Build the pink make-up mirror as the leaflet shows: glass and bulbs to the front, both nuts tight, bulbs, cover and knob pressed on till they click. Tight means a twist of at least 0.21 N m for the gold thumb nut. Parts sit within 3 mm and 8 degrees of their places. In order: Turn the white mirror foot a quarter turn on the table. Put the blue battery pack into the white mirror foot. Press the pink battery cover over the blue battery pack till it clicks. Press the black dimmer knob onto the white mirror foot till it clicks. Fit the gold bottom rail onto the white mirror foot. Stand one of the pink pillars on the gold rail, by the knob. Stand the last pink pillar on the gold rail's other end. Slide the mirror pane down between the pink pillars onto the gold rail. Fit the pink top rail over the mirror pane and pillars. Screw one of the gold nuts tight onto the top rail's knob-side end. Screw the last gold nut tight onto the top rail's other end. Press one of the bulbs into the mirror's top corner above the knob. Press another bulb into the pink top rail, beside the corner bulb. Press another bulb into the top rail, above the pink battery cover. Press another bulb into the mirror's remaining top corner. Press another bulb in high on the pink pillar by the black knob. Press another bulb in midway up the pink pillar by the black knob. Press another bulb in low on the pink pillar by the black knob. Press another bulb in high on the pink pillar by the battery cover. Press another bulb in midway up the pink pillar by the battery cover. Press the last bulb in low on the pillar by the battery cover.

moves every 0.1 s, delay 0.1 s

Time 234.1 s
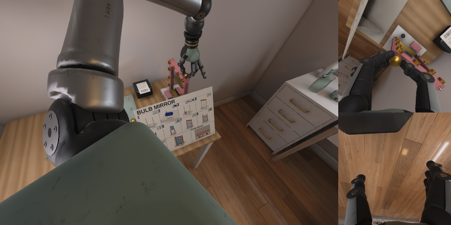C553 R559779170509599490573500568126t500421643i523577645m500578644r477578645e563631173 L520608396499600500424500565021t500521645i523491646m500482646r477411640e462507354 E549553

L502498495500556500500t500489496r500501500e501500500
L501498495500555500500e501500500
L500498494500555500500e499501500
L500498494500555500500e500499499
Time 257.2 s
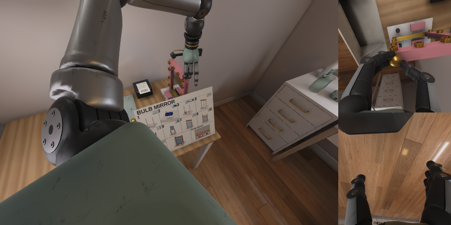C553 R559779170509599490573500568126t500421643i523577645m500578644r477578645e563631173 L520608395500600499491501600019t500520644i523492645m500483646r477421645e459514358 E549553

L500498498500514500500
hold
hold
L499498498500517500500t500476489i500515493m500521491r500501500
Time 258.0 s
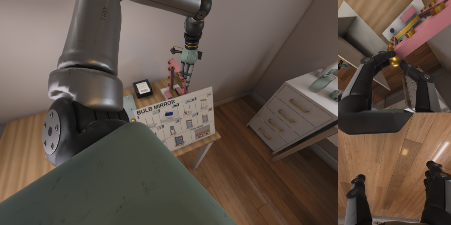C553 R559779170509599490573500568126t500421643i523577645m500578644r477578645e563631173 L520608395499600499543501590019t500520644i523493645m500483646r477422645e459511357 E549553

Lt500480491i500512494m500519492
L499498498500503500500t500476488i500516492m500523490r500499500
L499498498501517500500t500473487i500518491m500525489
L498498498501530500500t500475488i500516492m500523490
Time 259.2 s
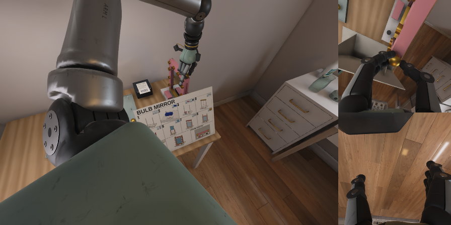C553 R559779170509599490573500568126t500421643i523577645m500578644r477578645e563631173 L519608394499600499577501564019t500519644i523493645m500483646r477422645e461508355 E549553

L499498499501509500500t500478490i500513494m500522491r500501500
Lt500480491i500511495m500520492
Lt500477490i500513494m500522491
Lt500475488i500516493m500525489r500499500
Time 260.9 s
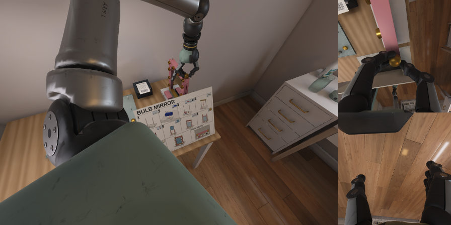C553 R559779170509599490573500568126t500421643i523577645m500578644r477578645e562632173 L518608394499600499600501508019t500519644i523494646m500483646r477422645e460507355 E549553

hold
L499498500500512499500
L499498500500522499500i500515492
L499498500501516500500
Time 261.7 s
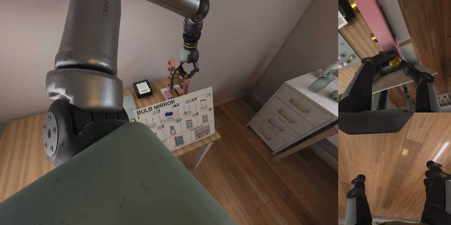C553 R559779170509599490573500568126t500421643i523577645m500578644r477578645e562632173 L518608394499600499599501486019t500519644i523494646m500482646r477422645e461505354 E549553

L499498500500521499500
L499498500500516500500e500502501
hold
Li500514493m500527487
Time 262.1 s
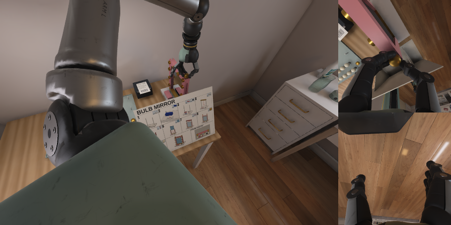C553 R559779170509599490573500568126t500421643i523577645m500578644r477578645e563631173 L518608394499600499594501467019t500519644i523494645m500483646r477422645e460506354 E549553

hold
L500498500500502499500
L499498500500512499500
L499498501500521499500e501499499
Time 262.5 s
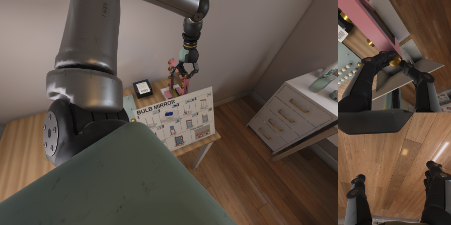C553 R559779170509599490573500568126t500421643i523577645m500578644r477578645e563631173 L518608394499600499593500463019t500519644i523494645m500483646r477422645e460507355 E549553

L499498500501516500500
hold
L500498500
hold
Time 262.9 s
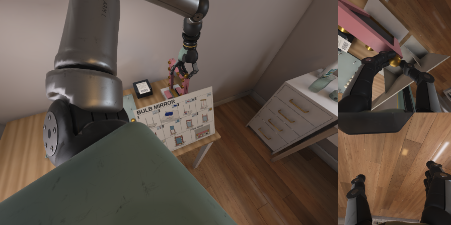C553 R559779170509599490573500568126t500421643i523577645m500578644r477578645e563631173 L518608394499600499585501447019t500519644i523494645m500483646r477422645e460506354 E549553

L500498500500502499500
L500498501500512499500
L500497501500521500500
L500497501500515500500
hold
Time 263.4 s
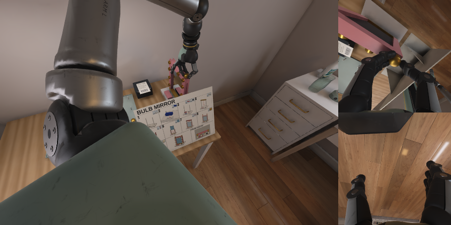C553 R559779170509599490573500568126t500421643i523577645m500578644r477578645e563631173 L518608395499600499576500434019t500519644i523494646m500483646r477422645e461505353 E549553

L500498500500502499500
Lt500473486i500513494
hold
Lt500479491i500510496m500521491
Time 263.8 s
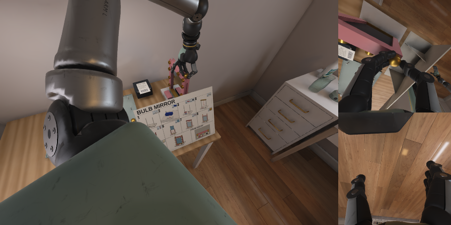C553 R559779170509599490573500568126t500421643i523577645m500578644r477578645e563631173 L517608395499600499572500431019t500520644i523493646m500482646r477422645e461505353 E549553

L500498499t500493498i500504499m500507498
L501498498500500500500t500501500i500500499m500500501
Li500500499m500499500
Lt500501499i500500499
L500499498i500500499m500500499
Lt500503499i500498499m500499499
Lt500507500i500491500m500495499r500492496
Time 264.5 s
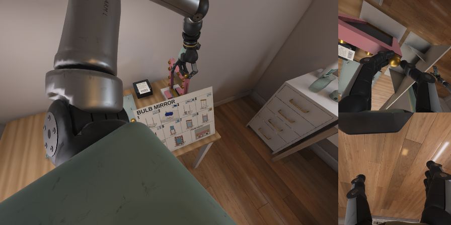C553 R559779170509599490573500568126t500421643i523577645m500578644r477578645e563631173 L518608394499600499573500431025t500522644i523491646m500479647r477422645e461504353 E549553

Lt500507501i500485500m500493499r500486492
Li500482500m500494500r500485491
Lt500502501i500490501m500498501r500487491
Lt500500501i500497501m500501501r500488491
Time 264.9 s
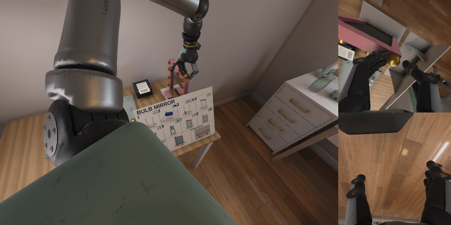C553 R559779170509599490573500568126t500421643i523577645m500578644r477578645e563631173 L518608394499600499572500431038t500528644i523475646m500473646r477408638e461504353 E549553

L498500499t500499500
Lr500495496
Lt500499500r500497498
hold
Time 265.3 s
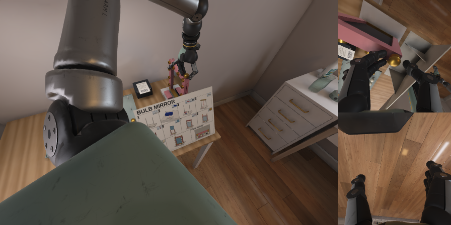C553 R559779170509599490573500568126t500421643i523577645m500578644r477578645e563631173 L517608394499600499572500431036t500528645i523474647m500474647r477399630e461504353 E549553

hold
Lm500501500
L499498498501499500500t500496499i500504499m500504499
L498498498501498500500t500499500i500502500m500502500
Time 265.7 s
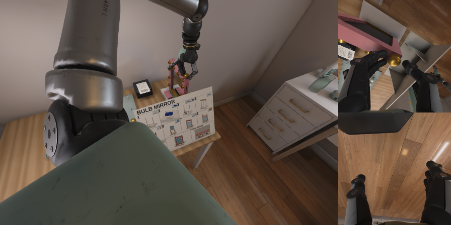C553 R559779170509599490573500568126t500421643i523577645m500578644r477578645e563631173 L517608394499600499573500431035t500527645i523474647m500475647r477399630e461504353 E549553

L499499498501495500500t500497499i500503499m500503499r500499499
L500499498500487500500t500493499i500505499m500506499r500502501e500506504
L501499498500477500500t500500501i500500501m500500501r500498498
L501499498500462500500t500501501i500498501m500498501r500496496
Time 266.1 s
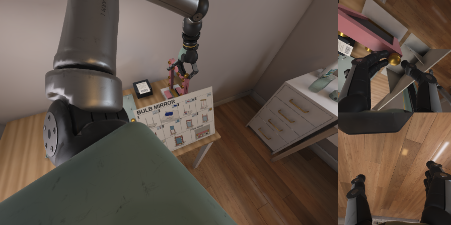C553 R559779170509599490573500568126t500421643i523577645m500578644r477578645e563631173 L517608394499600499582500443026t500523644i523479646m500479646r477401633e460505354 E549553

L502499498500449500500r500496496
L503499498500443500500i500499500r500496496
L503499498500443500500e500513507
L503499499500443500500r500496496
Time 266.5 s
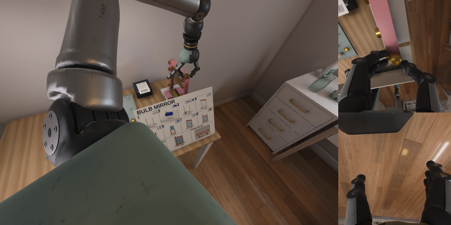C553 R559779170509599490573500568126t500421643i523577645m500578644r477578645e563631173 L519608393499600500599501515030t500524645i523477647m500477647r477401632e459509356 E549553

L502500500500443500500
L502499501500443500500
L502499501500444500500e505504502
L501499502500442500500r500496496
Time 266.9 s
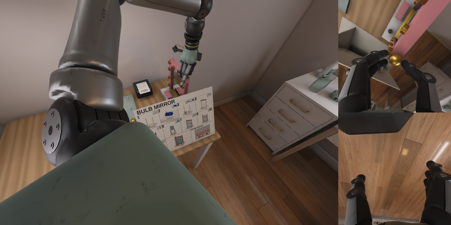C553 R559779170509599490573500568126t500421643i523577645m500578644r477578645e563631173 L520608394499600499553501585030t500524645i523477647m500477647r477401633e458513358 E549553

L501499502501443500500e505500500
L500499502501442500500
L499498502500443500500r500496496e505499500
L498499502500444500500
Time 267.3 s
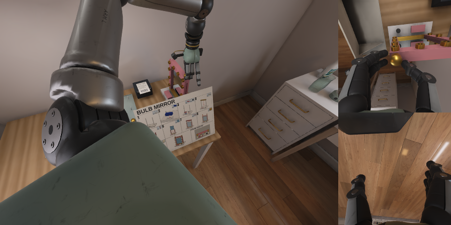C553 R559779170509599490573500568126t500421643i523577645m500578644r477578645e563631173 L520608395499600500469500595030t500525645i523477647m500477647r477402633e459514358 E549553

L498498502500445500500e503499500
L498499501500454500500r500496496
L498499500500466500500
L498500499500482500500
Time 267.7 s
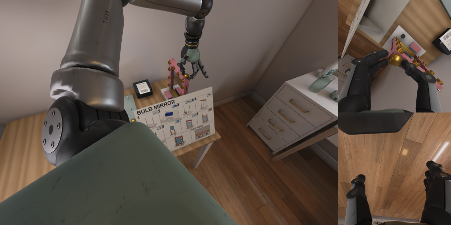C553 R559779170509599490573500568126t500421643i523577645m500578644r477578645e562632173 L520608396498600499413499549030t500525645i523477647m500477647r477402633e460514358 E549553

hold
Lr500496496
L500499499500500500500
hold
Lt500498500i500502500m500503500r500495496
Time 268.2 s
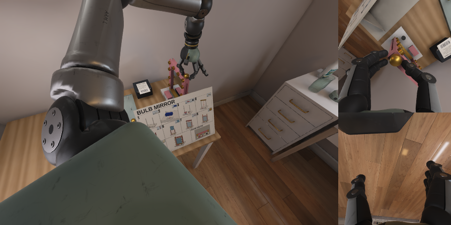C553 R559779170509599490573500568126t500421643i523577645m500578644r477578645e562632173 L519608397498600499408499540030t500525645i523477647m500477647r477402633e460515359 E549553

L498499499t500495500i500505500m500506500
L498499499500500499500t500495500i500505500
Lt500500499i500505500m500506500
Lt500501500i500505500m500501500
